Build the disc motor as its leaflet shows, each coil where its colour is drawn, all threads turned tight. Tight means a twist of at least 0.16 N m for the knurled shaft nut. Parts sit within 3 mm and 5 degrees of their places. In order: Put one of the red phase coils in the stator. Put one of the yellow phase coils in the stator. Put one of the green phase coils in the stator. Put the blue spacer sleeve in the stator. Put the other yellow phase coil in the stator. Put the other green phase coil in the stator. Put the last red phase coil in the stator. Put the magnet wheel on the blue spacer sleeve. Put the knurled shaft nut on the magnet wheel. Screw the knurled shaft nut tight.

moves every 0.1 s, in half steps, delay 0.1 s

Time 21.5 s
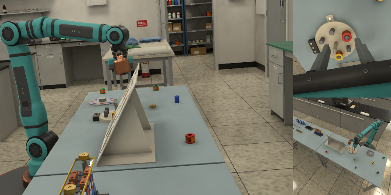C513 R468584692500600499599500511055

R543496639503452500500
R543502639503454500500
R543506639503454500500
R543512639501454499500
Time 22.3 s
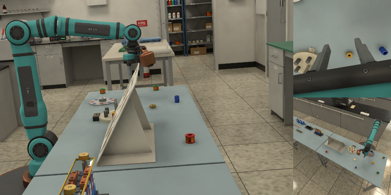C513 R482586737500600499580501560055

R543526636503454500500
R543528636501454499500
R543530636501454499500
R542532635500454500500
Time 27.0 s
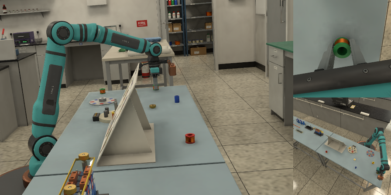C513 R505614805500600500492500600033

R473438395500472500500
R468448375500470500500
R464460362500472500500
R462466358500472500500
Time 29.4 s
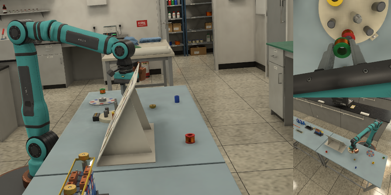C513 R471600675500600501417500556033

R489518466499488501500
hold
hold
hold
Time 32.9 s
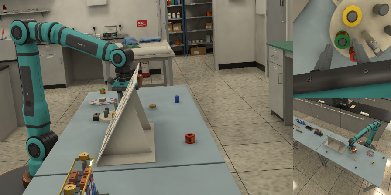C513 R472605669500600500411500545044

R584474583500486500500
R595482595500486500500
R600486600501484499500
R602490602501484499500
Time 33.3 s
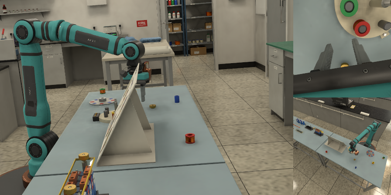C513 R486601683500600500407500538044

R603492600501484499500
R603494600501486499500
R605498602501486499500
R603502603501486499500
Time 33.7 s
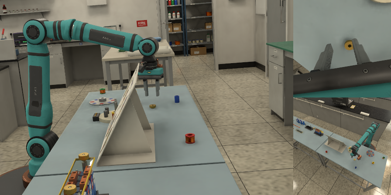C513 R504601700500600500405500530044

R603506603501484499500
R603508600501484499500
R596512593500484500500
R587518583500486500500
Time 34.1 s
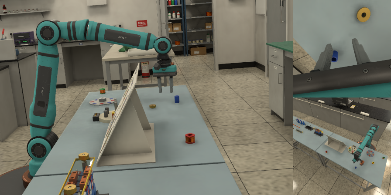C513 R521602716500600500402500521044

R564524563501488499500
R542526543501490499500
R519518523
R507510510
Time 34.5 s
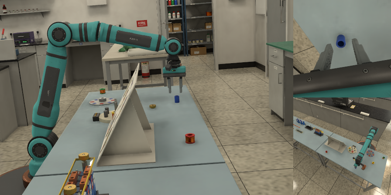C513 R529606724500600500401500515044

hold
hold
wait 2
R499508501
R500520500
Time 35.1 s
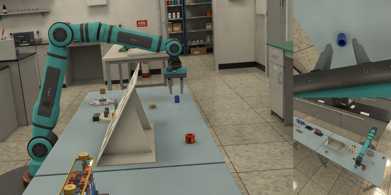C513 R530607725500600500401500515044

R500534500
R500540500
R499536501
R499528501
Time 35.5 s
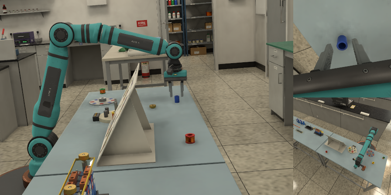C513 R530612725500600500401500515044

hold
hold
hold
R497498500500500500460
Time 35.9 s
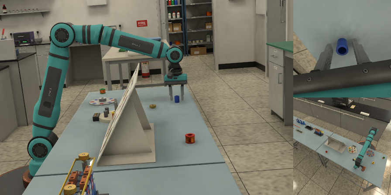C513 R530615725500600500401500515044

R497498500500500500460
R497498500500500500462
hold
hold
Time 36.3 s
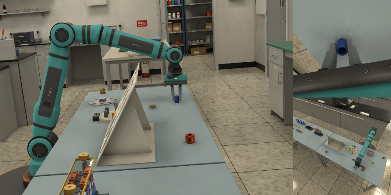C513 R530615725500600500401500515023

hold
R494484497
R485468490
R462454475
R437448458
R413446442
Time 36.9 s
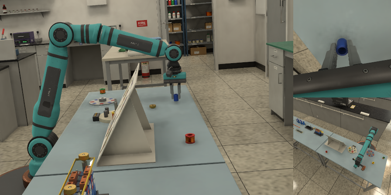C513 R527611722500600500401500515023

R402446431
R394450425
R389452423
R387456423
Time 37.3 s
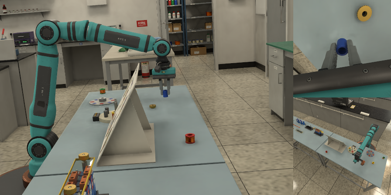C513 R511603711500600501401500515023

R387456423
R387458421
R387460421
R385464422
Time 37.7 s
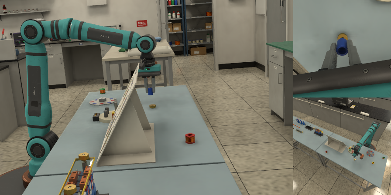C513 R493596699500600501401500515023

R385464422
R385468422
R385470422
R391478425
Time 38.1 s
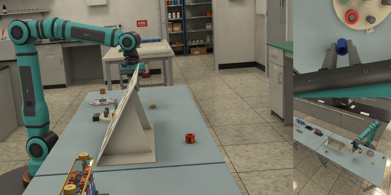C513 R474591686500600501401500515023

R401486432
R424500448
R450510465
R473512481
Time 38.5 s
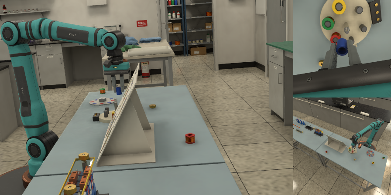C513 R459589675500600501401500515023

hold
hold
hold
hold
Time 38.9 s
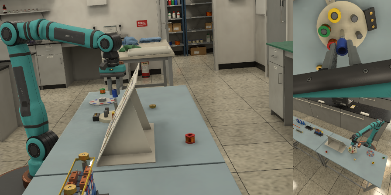C513 R457591674500600500401500515023

R497506500
R497516500
R497526500
R499530501
R499534501
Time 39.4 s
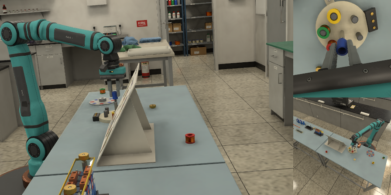C513 R457594674500600500401500515023

R499538501
R497546500
R497554500
R497558500
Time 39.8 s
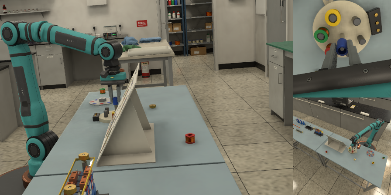C513 R457602673500600500401500515023

R499556501
R499546501
R499534501
R499520501
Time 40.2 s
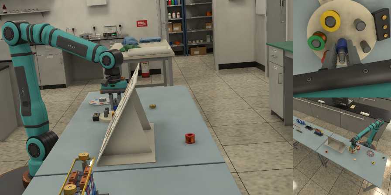C513 R457610674500600500401500515023

hold
hold
hold
R497500500500500500511
hold
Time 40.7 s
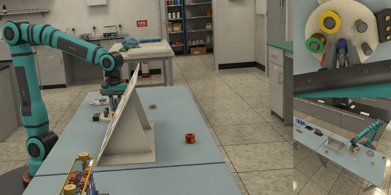C513 R457611674500600500401500515023

hold
hold
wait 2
R499478501
R499458501
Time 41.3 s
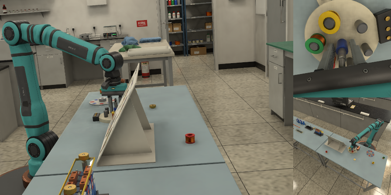C513 R457612673500600500401500515034

R499430501
R499418504
R500424517
R504442535
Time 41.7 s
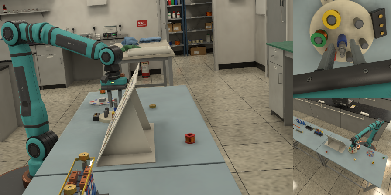C513 R457601674500600500401500515034

R508464568
R513478596500500500522
R517488620
R518494633
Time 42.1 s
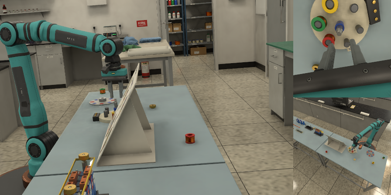C513 R459595685500600500401500515052

R518500639
R518504642
R518506642
R519508643
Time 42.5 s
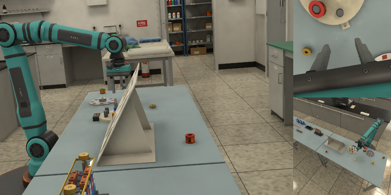C513 R462596707500600499401500515056

R518510642
R518512642
R518514642
R518514642
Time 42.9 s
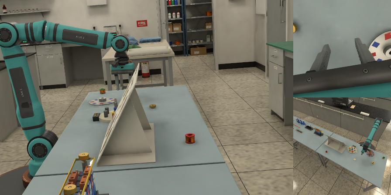C513 R466597730500600499401500515056

R521516642
R519518640
R519520640
R518522639
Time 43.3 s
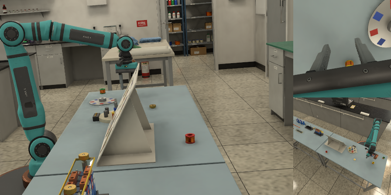C513 R469600753500600499401500515056

R518526630
R515528616
R511532586
R506530558
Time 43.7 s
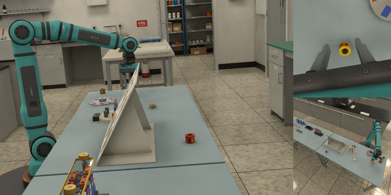C513 R472604774500600499401500515056

R502522528
hold
hold
R500500500
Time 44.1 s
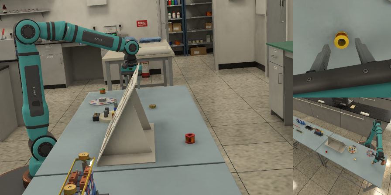C513 R473608779500600500401500515056

hold
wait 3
R499498496
hold
hold
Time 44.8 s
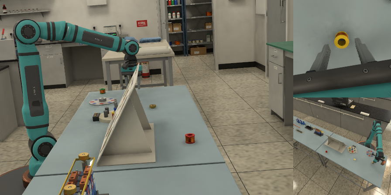C513 R473608779500600500401500515056

hold
hold
R499508499
R500520500
R500534500
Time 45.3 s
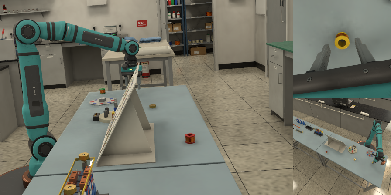C513 R473610779500600500401500515056

R499540501
R497536500
R496528499
R497516497
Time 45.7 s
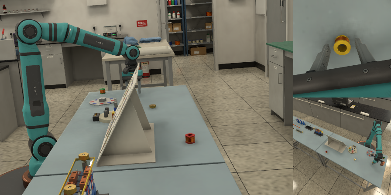C513 R473616779500600500401500515056

hold
hold
R499498499500500500460
R499498499500500500460
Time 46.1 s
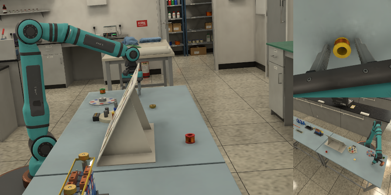C513 R473617779500600500401500515047

R499498499500500500460
R499498499500500500490
R500496500500500500490
R500496500500500500490
hold
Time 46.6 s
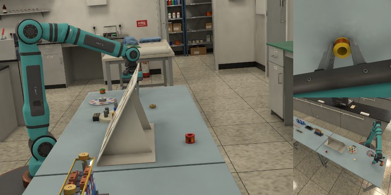C513 R473617779500600500401500515033

R497498500
hold
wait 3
R497480494
R496462484
